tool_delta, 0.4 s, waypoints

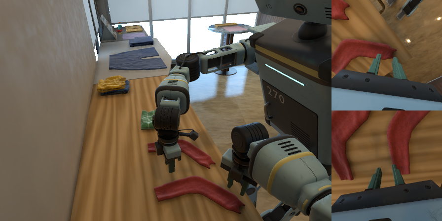R -7 569 509, 1 100 1, 30 1 -95, 30. L 204 568 410, -1 100 0, 74 0 -67, 32. Base. Camera 1445, -2 55 84, 100 4 0

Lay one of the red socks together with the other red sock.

R491529517500500500500 L499510516500500494500
